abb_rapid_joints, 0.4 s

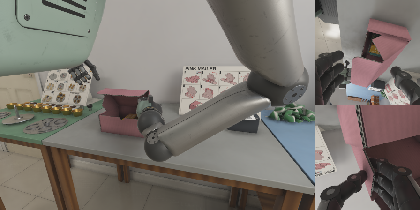R joints 40 38 -117 112 84 -25 -55, 503 -91 919, 96 28 -7, -27 96 10, 0, tips 0 -8 145, 23 6 147, 0 8 146, -23 8 148. L joints 96 54 -95 108 -67 22 -29, 501 163 1030, -6 -47 -88, 100 2 -8, 79, tips 0 49 145, 23 -48 147, 0 -48 147, -23 -48 147. Torso joints 777. Base. Camera -110 -255 1121, 93 19 -31, 19 -98 -2
T_ROB_R: MoveAbsJ [40.4,38.2,-117.2,111.7,83.7,-25.2,-55.4], vmax, fine, tool0;
T_ROB_R: g_MoveTo 0.0;
T_ROB_R: Set_thumb [0.0,-8.3,144.6];
T_ROB_R: Set_index [23.0,6.4,146.9];
T_ROB_R: Set_middle [0.0,7.6,146.3];
T_ROB_R: Set_ring [-23.0,8.1,147.5];
T_ROB_L: MoveAbsJ [95.8,53.9,-94.6,107.6,-67.4,21.8,-29.4], vmax, fine, tool0;
T_ROB_L: g_MoveTo 79.3;
T_ROB_L: Set_thumb [0.0,49.5,145.5];
T_ROB_L: Set_index [23.0,-48.0,146.9];
T_ROB_L: Set_middle [0.0,-47.5,146.6];
T_ROB_L: Set_ring [-23.0,-48.0,146.6];
Set_torso [776.5];
Set_base [0.0,0.0,0.0];

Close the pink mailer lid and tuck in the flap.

T_ROB_R: MoveAbsJ [40.4,38.2,-117.3,111.6,83.7,-24.9,-55.1], vmax, fine, tool0;
T_ROB_R: g_MoveTo 0.6;
T_ROB_R: Set_thumb [0.0,0.9,141.3];
T_ROB_R: Set_index [23.0,0.4,144.4];
T_ROB_R: Set_middle [0.0,-2.2,141.4];
T_ROB_R: Set_ring [-23.0,-7.7,139.6];
T_ROB_L: MoveAbsJ [105.8,23.0,-111.0,81.6,-78.2,36.1,-35.8], vmax, fine, tool0;
T_ROB_L: g_MoveTo 80.0;
T_ROB_L: Set_thumb [0.0,49.8,145.4];
T_ROB_L: Set_index [23.0,-48.3,146.9];
T_ROB_L: Set_middle [0.0,-48.3,146.5];
T_ROB_L: Set_ring [-23.0,-47.6,146.3];
